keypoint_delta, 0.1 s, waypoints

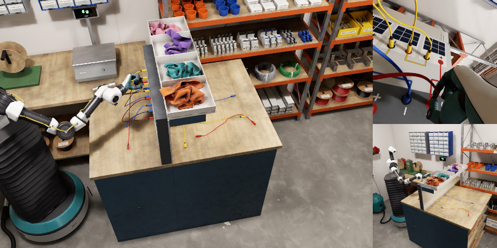R -295 1373 1613, 95 20 23, -17 -26 95, 0, tips 18 35 107, 19 56 108, 6 43 74, -10 40 66, -21 39 60. Base. Camera 1691, -2 73 68, 100 3 0

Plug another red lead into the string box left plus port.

R501498500501502496500500504t500509495i502489495m500500498r500500497l500500497 B500500500
